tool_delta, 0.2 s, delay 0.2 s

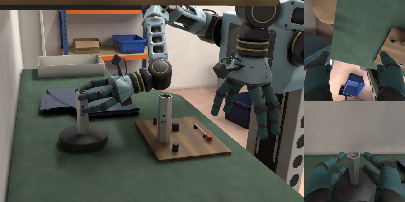R -172 315 883, -91 25 -32, -32 2 95, 41, tips 18 -28 131, 19 28 131, -19 28 131, -19 -29 131. L 196 271 669, 0 100 0, -54 0 84, 112, tips 19 66 131, 19 -66 131, -19 -66 131, -19 66 131. Camera 436, 1 33 94, 100 -3 0

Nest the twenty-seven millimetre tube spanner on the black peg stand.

R518491426507500498505t500497500i500503500m500503500r500497500 L500500500500500500500
